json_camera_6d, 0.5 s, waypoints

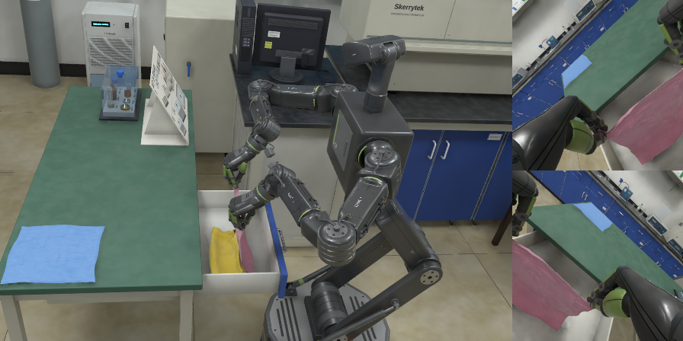R -72 45 1792, -7 84 54, -97 7 -23, 0, tips 15 43 125, 25 46 124, 7 50 127, -10 43 56, -22 42 51. L -48 166 1615, -9 83 55, 100 7 5, 0, tips 16 -37 124, 25 -47 125, 7 -45 125, -10 -43 56, -22 -42 51. Base. Camera 1918, 9 -83 -55
{"right": {"position": [-0.072, 0.045, 1.792], "rotation": [0.228, 0.544, -0.807, -0.971, 0.069, -0.228], "gripper": 0.000, "thumb": [0.015, 0.043, 0.125], "index": [0.025, 0.046, 0.124], "middle": [0.007, 0.050, 0.127], "ring": [-0.010, 0.043, 0.056], "little": [-0.022, 0.042, 0.051]}, "left": {"position": [-0.048, 0.166, 1.615], "rotation": [0.000, -0.555, 0.832, 0.996, 0.071, 0.048], "gripper": 0.000, "thumb": [0.016, -0.037, 0.124], "index": [0.025, -0.047, 0.125], "middle": [0.007, -0.045, 0.125], "ring": [-0.010, -0.043, 0.056], "little": [-0.022, -0.042, 0.051]}, "base": [0.000, 0.000, 0.000]}

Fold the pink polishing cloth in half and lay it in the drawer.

{"right": {"position": [-0.096, 0.060, 1.801], "rotation": [0.229, 0.545, -0.806, -0.970, 0.054, -0.238], "gripper": 0.000, "thumb": [0.018, 0.070, 0.112], "index": [0.020, 0.036, 0.120], "middle": [0.004, 0.034, 0.118], "ring": [-0.010, 0.043, 0.056], "little": [-0.021, 0.042, 0.051]}, "left": {"position": [-0.074, 0.182, 1.622], "rotation": [0.001, -0.554, 0.832, 0.994, 0.095, 0.062], "gripper": 0.000, "thumb": [0.016, -0.047, 0.120], "index": [0.022, -0.041, 0.122], "middle": [0.006, -0.041, 0.123], "ring": [-0.010, -0.043, 0.056], "little": [-0.022, -0.042, 0.051]}, "base": [0.000, 0.000, 0.000]}
